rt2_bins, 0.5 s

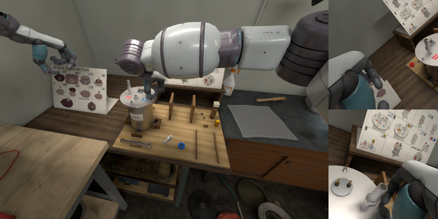R 732 157 227, 1 1 -100, 88 -48 0, 1, tips 23 40 134, 28 67 136, 9 56 79. L 633 514 370, 0 1 -100, -98 20 0, 16, tips 24 -33 133, 26 -83 135, 8 -55 93. Base. Head 11 40. Camera 227 16 577, 76 14 -64, 19 -98 0

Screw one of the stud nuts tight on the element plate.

0 129 129 127 128 128 128 245 124 115 133 127 138 133 128 128 128 128 128 128 128 128 128 222 128 128 128 128 128 128 128 128 128 128 128 128 128 128
